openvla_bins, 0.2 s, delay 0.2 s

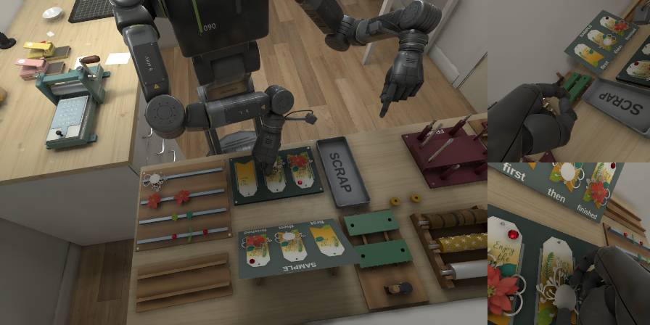R 86 8 836, 4 46 88, -31 85 -43, 20, tips 17 22 107, 17 69 107, 6 44 66, -10 42 59, -22 41 53. L 410 -170 734, 0 71 70, 32 -67 67, 0, tips 33 -78 94, 29 -110 122, 6 -40 64, -10 -38 59, -22 -38 55. Base. Camera 747, -9 -50 -86

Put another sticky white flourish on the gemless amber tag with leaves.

128 129 130 128 128 128 47 128 128 128 128 128 128 128 128 128 128 128 128 128 128 128 128 128 128 128 128 128 0 128 128 128 128 128 128 128 128 128 128 128 128 128 128 128 128 128 128
